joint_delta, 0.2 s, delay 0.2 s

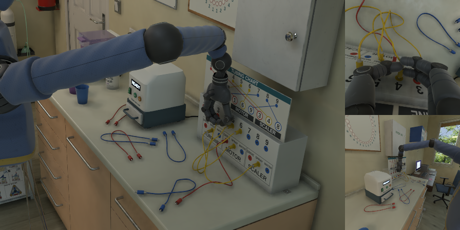R joints 118 32 -121 90 -72 22 35, 868 -230 1062, 4 2 -100, -35 94 1, 0, tips 0 -11 158, 15 4 158, -15 12 160. Torso joints 686. Base. Camera 79 -1747 1909, 33 84 -44, 94 -34 5

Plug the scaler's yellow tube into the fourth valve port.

R496491499482500504492500t500513492i500494496m500486493 B500500500
